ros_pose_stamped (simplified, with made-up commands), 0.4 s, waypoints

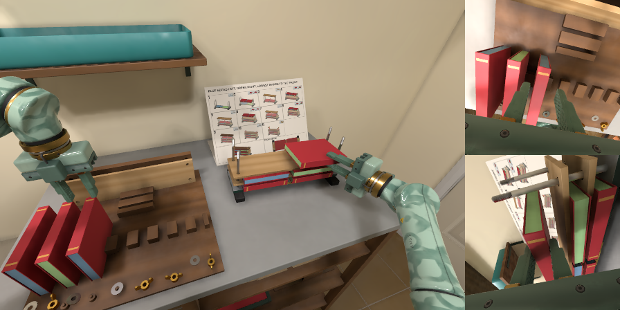R 705 -112 134, 61 79 -6, -6 -3 -100, 22. L 347 449 169, -1 0 -100, 57 -82 0, 38. Base. Head 18 37. Camera 160 27 511, 76 24 -60, 31 -95 0
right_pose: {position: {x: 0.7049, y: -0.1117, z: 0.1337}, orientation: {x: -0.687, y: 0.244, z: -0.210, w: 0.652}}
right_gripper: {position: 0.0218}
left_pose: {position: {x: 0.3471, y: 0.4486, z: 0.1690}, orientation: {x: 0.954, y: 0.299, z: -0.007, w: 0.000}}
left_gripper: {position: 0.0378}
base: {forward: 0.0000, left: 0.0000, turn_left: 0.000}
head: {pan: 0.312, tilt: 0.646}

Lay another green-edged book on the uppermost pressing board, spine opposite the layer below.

right_pose: {position: {x: 0.7041, y: -0.1150, z: 0.1237}, orientation: {x: -0.687, y: 0.238, z: -0.209, w: 0.654}}
right_gripper: {position: 0.0014}
left_pose: {position: {x: 0.3469, y: 0.4484, z: 0.1404}, orientation: {x: 0.955, y: 0.295, z: -0.007, w: 0.000}}
base: {forward: -0.0001, left: 0.0001, turn_left: 0.000}
head: {pan: 0.314, tilt: 0.646}
